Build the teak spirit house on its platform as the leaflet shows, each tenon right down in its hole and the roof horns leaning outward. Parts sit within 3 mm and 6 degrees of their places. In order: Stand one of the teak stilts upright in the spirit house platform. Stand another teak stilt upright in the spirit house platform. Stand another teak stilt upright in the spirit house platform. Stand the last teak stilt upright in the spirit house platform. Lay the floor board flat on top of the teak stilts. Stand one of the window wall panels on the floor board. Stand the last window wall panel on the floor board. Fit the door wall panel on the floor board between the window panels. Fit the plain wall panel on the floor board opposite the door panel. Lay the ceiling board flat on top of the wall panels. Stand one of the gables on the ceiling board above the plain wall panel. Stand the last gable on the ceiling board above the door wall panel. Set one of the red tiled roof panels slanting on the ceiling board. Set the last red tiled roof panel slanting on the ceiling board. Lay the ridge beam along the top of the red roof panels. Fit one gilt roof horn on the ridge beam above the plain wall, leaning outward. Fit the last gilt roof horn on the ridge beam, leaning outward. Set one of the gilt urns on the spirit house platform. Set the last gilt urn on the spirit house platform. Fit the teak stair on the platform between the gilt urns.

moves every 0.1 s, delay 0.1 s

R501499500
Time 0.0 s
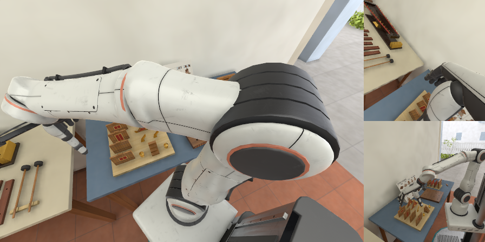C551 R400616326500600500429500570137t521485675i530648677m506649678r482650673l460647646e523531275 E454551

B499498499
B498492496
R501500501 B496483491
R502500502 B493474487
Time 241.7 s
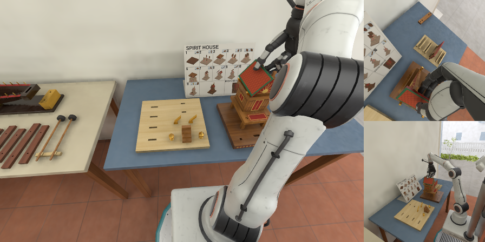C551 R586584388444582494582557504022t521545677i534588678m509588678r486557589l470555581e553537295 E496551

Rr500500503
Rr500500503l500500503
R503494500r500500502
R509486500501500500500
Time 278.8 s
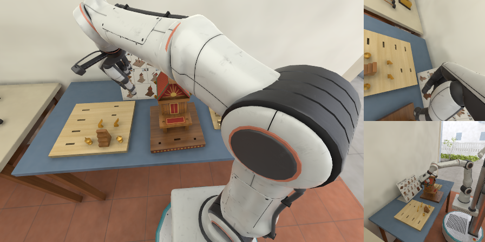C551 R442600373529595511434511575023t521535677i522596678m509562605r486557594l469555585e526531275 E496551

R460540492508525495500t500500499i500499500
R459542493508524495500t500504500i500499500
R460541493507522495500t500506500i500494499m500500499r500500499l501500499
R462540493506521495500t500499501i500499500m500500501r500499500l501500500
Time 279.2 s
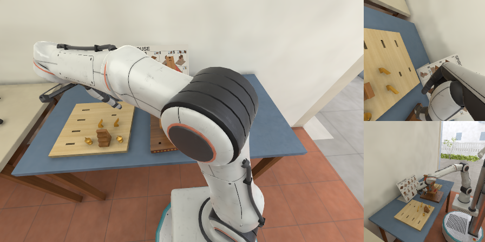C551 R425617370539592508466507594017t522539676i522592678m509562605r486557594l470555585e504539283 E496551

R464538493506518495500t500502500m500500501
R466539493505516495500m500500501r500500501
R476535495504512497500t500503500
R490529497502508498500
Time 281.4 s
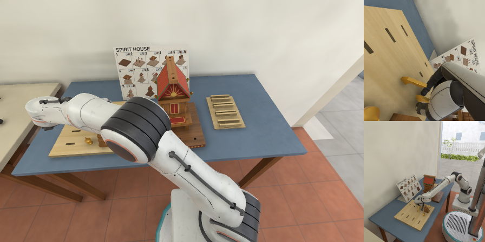C551 R415647367547588502493501600007t522546677i522586679m509562606r486557594l470555585e481556290 E496551

Rt500505500i501494500
Rt499505500i500494500
Rt499505500i500494500
Rt500503499i500496499
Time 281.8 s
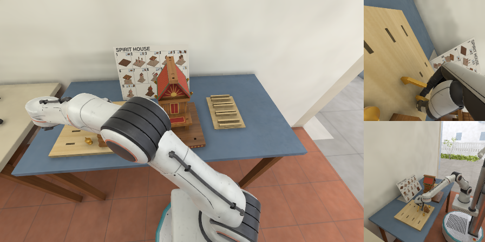C551 R415647367547588503493501600000t521551677i523580679m509562606r486557594l470555585e481556290 E496551

R501499499499500500500t501509497i502489496m500500497r500500497l500501497
Rt502515494i503484493m500499495r500500496l501500496
Rt502517494i503482493r500500496l501501496
R501499499t501518494i503481493m500500495r500500496l501501496
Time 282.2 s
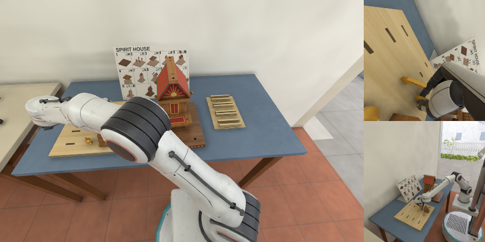C551 R415647367547588502493502600000t522553676i523579678m509561602r486557591l470556582e481556290 E496551

Rm500500495r500500496l501501496
Rt502517495r500501496
Rm500500496r500501496l500501497
Rm500500496r500501496l500501497
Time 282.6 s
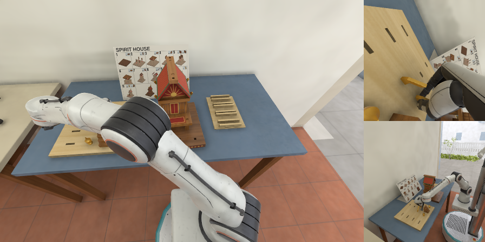C551 R415647367547588502493502600000t521553676i523579679m509561596r486557585l470557577e481556290 E496551

R501495499
R501488499m500500496r499501497l500501497
R501481499
R501478499m500501497r499502498
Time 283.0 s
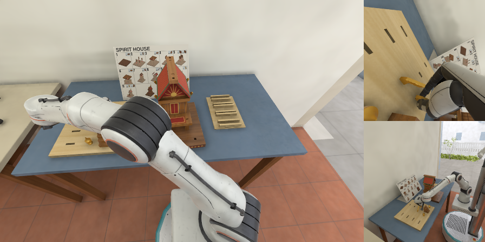C551 R415643367547588502493502600000t521553676i523579679m509562591r486558581l469559573e482555290 E496551

R501482500
R501490500m500502498r500502498l500501499
hold
hold
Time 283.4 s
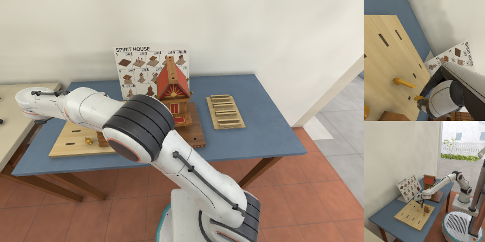C551 R415638367547588502493502600000t521553676i523579679m509564589r486560580l469560572e483554289 E496551

R502487499500497500500
R504472500500492500500
R509456502500487501500
R516447504500482501500
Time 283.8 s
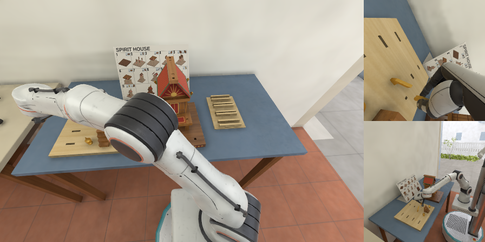C551 R416631367547588505485502599000t521553676i523579679m509564589r486560579l469560572e490548287 E496551

R525442507500478501500
R532445510499476501500
R538450513499474502500
R542454515499472502500
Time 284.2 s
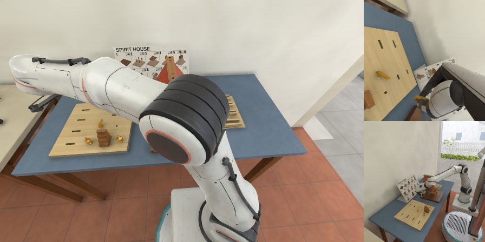C551 R427607372542589520453502588000t521553676i523579679m509564589r486560579l469560572e513535279 E496551

R543459515500473502500
R540468515499476502500
R537474514499479501500
R535476514499481501500
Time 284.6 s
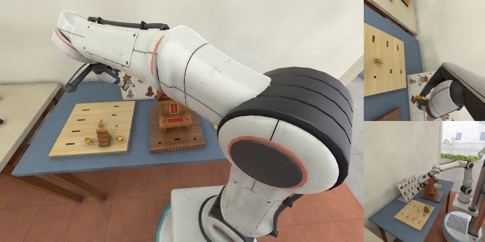C551 R444591379530589534422502563000t521553676i523579679m509564589r486560579l469560572e532530270 E496551

R533478512499483501500
R531480512499484501500
R531480512499484501500
R530480512499484501500
